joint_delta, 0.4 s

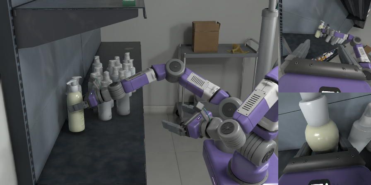R joints 22 50 34 72 45 -18 93, 777 -228 141, 95 3 -31, 3 -100 0, 78. L joints 39 -20 -2 135 73 79 70, 333 213 280, 66 -75 -7, -71 -65 28, 94. Torso joints 208. Camera 460 1286 774, 0 -94 -35, -100 1 -1

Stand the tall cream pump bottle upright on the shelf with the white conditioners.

R493489493500517504492494 L500499499501499501499500
